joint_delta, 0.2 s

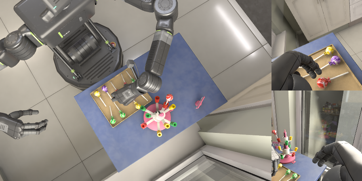R joints 123 102 -68 119 -57 60 -154, 401 -329 1063, 22 63 -74, 93 8 35, 47, tips 15 16 124, 23 77 126, 7 78 125, -10 40 66, -21 39 60. L joints 116 19 -97 79 136 -69 -40, 491 -33 855, -27 3 -96, 11 99 0, 35, tips 15 -22 125, 23 -71 125, 6 -71 125, -10 -40 66, -22 -39 60. Torso joints 126. Camera 667 -87 1899, -13 10 -99, 67 74 -1

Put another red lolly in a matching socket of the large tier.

R500500500500500500500501m500500500r500500500l500500500 L491490499496495505498501t500500500i500500500r500500500l500500500
